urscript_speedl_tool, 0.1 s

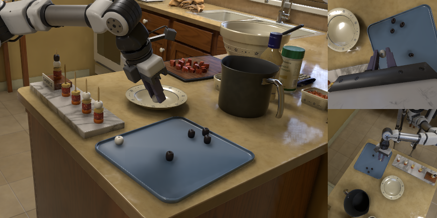R 7 345 846, 37 88 28, 60 0 -80, 20. Camera 466, 3 41 91, 100 -7 0

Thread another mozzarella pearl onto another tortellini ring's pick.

speedl(in_tool([-0.065, -0.213, -0.079, 0.00, 0.00, 0.00]), a=5)
rq_move(214)
